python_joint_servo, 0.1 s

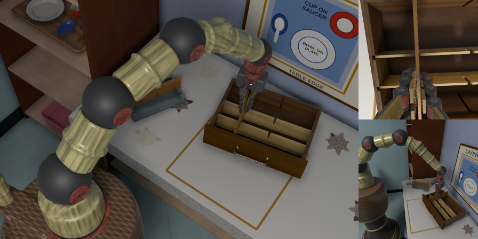R joints 20 41 27 66 1 46 -24, 691 -238 128, 1 1 -100, 7 -100 0, 4. Torso joints 276. Base. Camera -355 -478 1471, 53 25 -81, 47 -88 3
arm.servo_j([0.349, 0.711, 0.472, 1.147, 0.012, 0.802, -0.425])
arm.gripper.move(0.004)
torso.move(0.276)
base.move(0.000, 0.000, 0.000)

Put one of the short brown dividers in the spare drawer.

arm.servo_j([0.347, 0.755, 0.479, 1.126, 0.007, 0.783, -0.420])
arm.gripper.move(0.000)
